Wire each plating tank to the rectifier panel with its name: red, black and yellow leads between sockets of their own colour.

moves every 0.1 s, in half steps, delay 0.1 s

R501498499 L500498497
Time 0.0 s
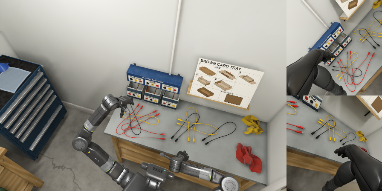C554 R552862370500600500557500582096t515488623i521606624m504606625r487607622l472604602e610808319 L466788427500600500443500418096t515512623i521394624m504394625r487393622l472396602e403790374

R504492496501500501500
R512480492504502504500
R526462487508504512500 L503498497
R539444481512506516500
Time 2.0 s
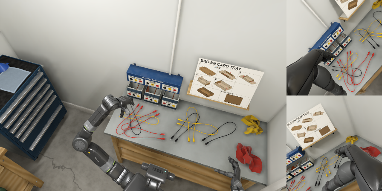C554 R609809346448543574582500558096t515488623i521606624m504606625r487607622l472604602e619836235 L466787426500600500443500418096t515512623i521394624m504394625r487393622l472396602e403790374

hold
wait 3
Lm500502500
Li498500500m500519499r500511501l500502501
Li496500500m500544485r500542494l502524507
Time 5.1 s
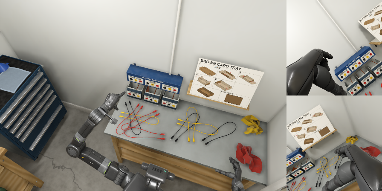C554 R610809346448542574582500558096t515488623i521606624m504606625r487607622l472604602e619837233 L456775436532575558462566436072t515512623i516395624m506456574r490460566l478461560e387817375

L499432514586498509500e503560530
L503428519596490526500e507552532
L508428515604482541500e510540529
L518432505608476548500e512538532
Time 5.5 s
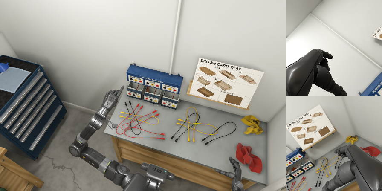C554 R610809346448542574582500558096t515488623i521606624m504606625r487607622l472604602e619837233 L456760439531535588459589479072t515512623i516394624m506456574r490460566l478461560e387828380

L531440496608470551500e518534535
L546460494599468551500e520528541
L559484503588466550500e526528541
L572504511577466547500e530524543
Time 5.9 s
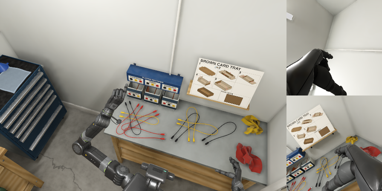C554 R610809346448542574582500557096t515488623i521606624m504606625r487607622l472604602e619837233 L460747439512474596431568526072t515512623i516394624m506456574r490460566l478461560e390835386

Re499500499 L585522517567468545500e533520543
L600534512565472546500e534516544
L618544499569474551500e537514545
L632554486572476553500e536506540
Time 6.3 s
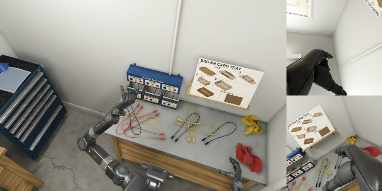C554 R610809346448542574582500557096t515488623i521606624m504606625r487607622l472604602e618837233 L475748440507435576410529533072t515512623i516394624m506456574r490460566l478461560e396839395

L636562469572482553500
L637564447576490552500
L634566425579496552500
L628568409581502551500e542482532
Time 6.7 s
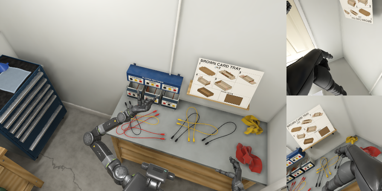C554 R610809346448542574582500557096t515488623i521606624m504606625r487607622l472604602e619837233 L502759433527411538405480523072t515512623i516394624m506456574r490460566l478461560e404840403

L619572402582506550500e541480531
L610584401582508553500e545476529
L598592409582508553500
L588600424582504553500
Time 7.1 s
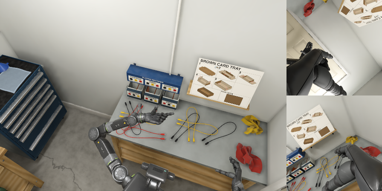C554 R610809346448542574582500557096t515488623i521606624m504606625r487607622l472604602e619837233 L527773412557419487418442503072t515512623i516394624m506456574r490460566l478461560e413836409

L575606443581502551500
L563608460581498551500
Re500502500 L551604479577496549500e536454510
L539598495572494548500e534454507
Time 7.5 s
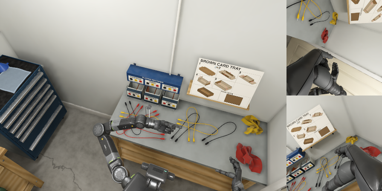C554 R610809346448542574582500558096t515488623i521606624m504606625r487607622l472604602e618837233 L544796398578460452441426467072t515512623i516394624m506456574r490460566l478461560e421830413

L528588510570492545500e534454505
L519578524567490542500e530458503
L511562533563488537500e524458500
L504552540560486534500e526456496
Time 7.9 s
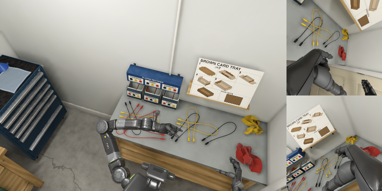C554 R610809346448542574582500558096t515488623i521606624m504606625r487607622l472604602e619837233 L550816399585510448465437431072t515512623i516394624m506456574r490460566l478461560e427821414

L498540542558486531500e522458494
L495528545554486530500e523464496
L493516544547486525500e519464494
L491510541543486521500
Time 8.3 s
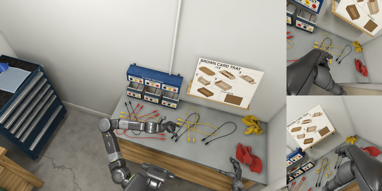C554 R610809346448542574582500558096t515488623i521606624m504606625r487607622l472604602e619837233 L551826408583546467483463408072t515512623i516394624m506456574r490460566l478461560e431814413

L489504539537488518500
R497498500 L490500533532488514500
L490496528528490513500e510478493
L492494521522492510500e506478492
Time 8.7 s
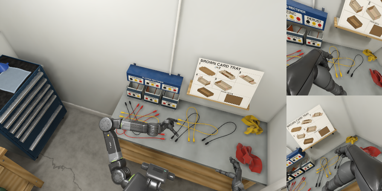C554 R610809346448542574582500558096t515488623i521606624m504606625r487607622l472604602e619837233 L549828417578562488495487401072t515512623i516394624m506456574r490460566l478461560e434809412

L492494515517494507500
L494496511511496503500
L495496507505498503500
hold
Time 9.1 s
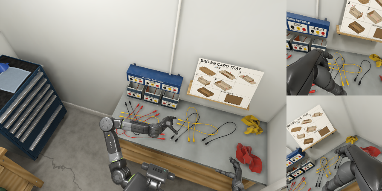C554 R610809346448542574582500558096t515488623i521606624m504606625r487607622l472604602e619837233 L548828421575566499499499400072t515512623i516394624m506456574r490460566l478461560e435806411

hold
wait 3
L496498498
hold
hold
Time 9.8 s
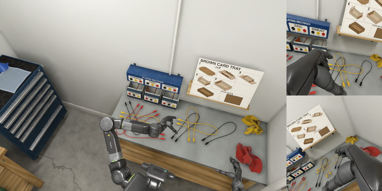C554 R610809346448542574582500558096t515488623i521606624m504606625r487607622l472604602e619837233 L548827421574567499499500400072t515512623i516394624m506456574r490460566l478461560e435806411

hold
L494506511500496500500t500495501i500504501
L489516523500494503500t500490501i500510501
L481534541500490506500t500489501i500511501
L474548555500486508500t500489500i499513497
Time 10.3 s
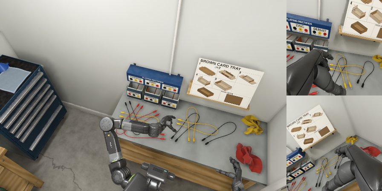C554 R610809346448542574582500558096t515488623i521606624m504606625r487607622l472604602e619837233 L546829424573568501502500400061t515505624i516402625m506456574r490460566l478461560e435807411

L468566575499480511500t500489495i499513489
L463576587499478514500t500488488i501514483
L459584596498476515500t500488483i501511486e498526510
L458586600498474515500t501491487i502510493e501524510
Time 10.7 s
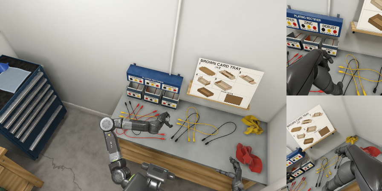C554 R610809346448542574582500557096t515488623i521606624m504606625r487607622l472604602e619837233 L540843439567574510515500401036t516490617i516421612m506456574r490460566l478461560e433812413

L459584598498474515500t501489492i501510498e508524512
L458586600496474514500t501490497i501511499e512528513
L459586598496476514500t501489499i500505500
L459586596495476515500i500502500
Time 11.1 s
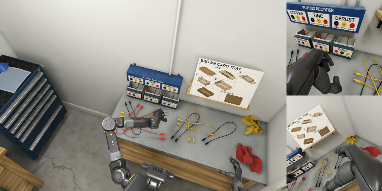C554 R610809346448542574582500557096t515488623i521606624m504606625r487607622l472604602e619837233 L532860459557580519531500405018t517477606i517433608m506456574r490460566l478461560e434817415

L461590591495476515500t500498499i501506498m500500499r500500499l501500499
L464592583495478512500t499506500i500502500m500500501r500499500l501500500
L474592558497484508500t500501500i500502500m500500501
L484584533498490504500t501497500i500499501m500500501r500500501
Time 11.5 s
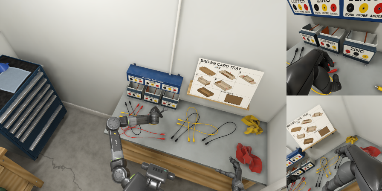C554 R610809346448542574582500557096t515488623i521606624m504606625r487607622l472604602e619837233 L525878476546586523545500411014t517476606i518436607m506457574r490460566l479461560e440823418

L492562510t501496500e514518506
L497540500t500497499i500502499e508510503
L499518499t501490496i502511495m500500497r500500498l500500498
Lt500499500i499500500m500500499r500500499l500500499
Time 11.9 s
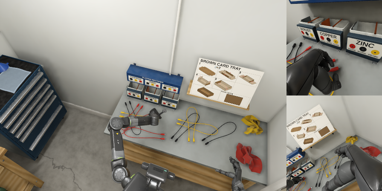C554 R610809346448542574582500558096t515488623i521606624m504606625r487607622l472604602e619837233 L524890479544587524547500412010t517471606i518436607m506457575r490460566l479461560e443828420

Li499497501
L499498499m500500502r500500501l500500501
hold
hold
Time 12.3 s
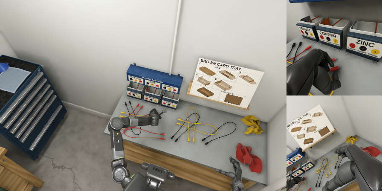C554 R610809346448542574582500558096t515488623i521606624m504606625r487607622l472604602e619837233 L524891479544587524547500412009t517470606i518436607m506457574r490460566l479461560e443828420

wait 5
L494508505
L489520515
L485534525
L483542529500498500500
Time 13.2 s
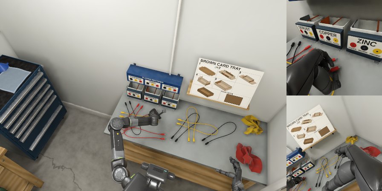C554 R610809346448542574582500558096t515488623i521606624m504606625r487607622l472604602e619837233 L523893481544587524547500412010t518471606i518435607m506457575r490460566l479461560e443829420

L485542522
L491534511
L496524504
L497520500
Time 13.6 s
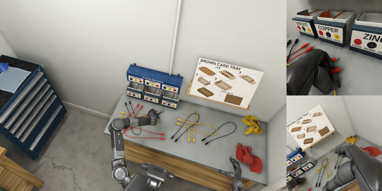C554 R610809347448542574582500558096t515488623i521606624m504606625r487607622l472604602e619837233 L521901485544587524548500412010t518471606i518435607m506457575r490460566l479461560e444833420

L499518499
L499518499
hold
hold
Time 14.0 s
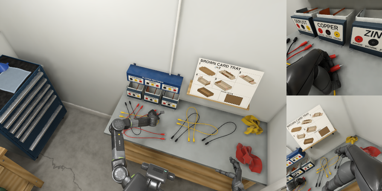C554 R610809346448542574582500558096t515488623i521606624m504606625r487607622l472604602e619837233 L521903485544586525548501412010t518471606i518436607m506457575r490460566l479461560e445835421

Li500500501
Lt499500501
hold
L499510499t499495501i500505501
